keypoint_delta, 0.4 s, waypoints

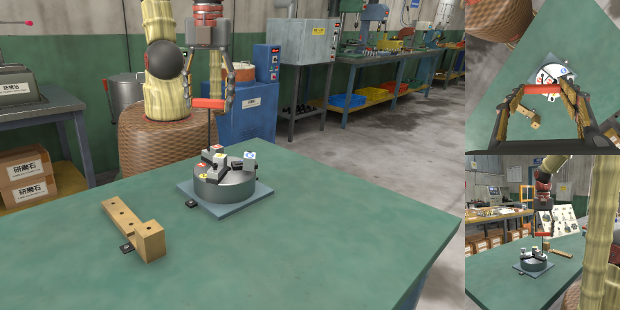R -52 173 687, 0 100 -1, 99 0 -14, 79. Camera 388, 1 41 91, 100 -2 0

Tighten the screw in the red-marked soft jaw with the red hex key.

R500500500556501567442501437
